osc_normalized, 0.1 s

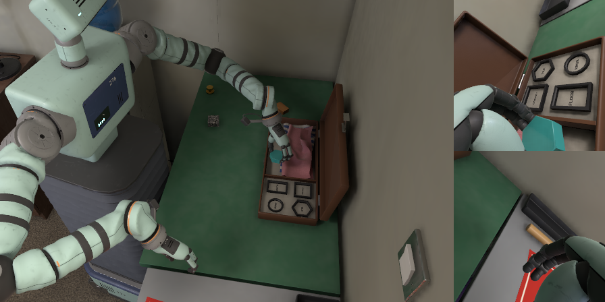R 414 -259 122, 0 0 -100, 100 -3 0, 44, tips 13 11 104, 18 68 105, 3 68 105. L 543 205 98, -1 0 -100, -88 47 1, 39, tips 13 -13 104, 17 -64 105, 3 -64 105. Base. Camera 689 -607 1025, -25 62 -75, 93 36 -2

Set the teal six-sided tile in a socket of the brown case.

[0.000, 0.000, 0.000, 0.000, 0.000, 0.000, -0.10, 0.000, 0.000, 0.000, 0.000, 0.000, 0.000, 0.000, 0.000, 0.000, 0.106, -0.110, 0.002, 0.000, -0.001, 0.037, 0.41, 0.000, 0.000, 0.000, 0.000, 0.000, 0.000, 0.000, 0.000, 0.000, 0.000, 0.000, 0.000]
